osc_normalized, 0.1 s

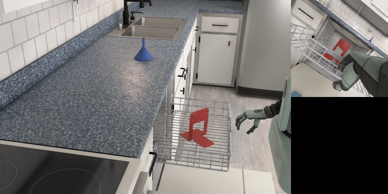R 168 -595 663, 37 0 -93, 93 0 37, 40, tips 15 19 125, 21 74 126, 4 74 125, -12 75 122. Camera 349 937 1518, 19 -89 -42, -98 -22 0

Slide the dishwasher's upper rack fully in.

[0.037, -0.003, 0.002, 0.000, 0.000, 0.000, 0.16, 0.000, 0.000, 0.000, 0.000, 0.000, 0.000, 0.000, 0.000, 0.000, 0.000, 0.000, 0.000]
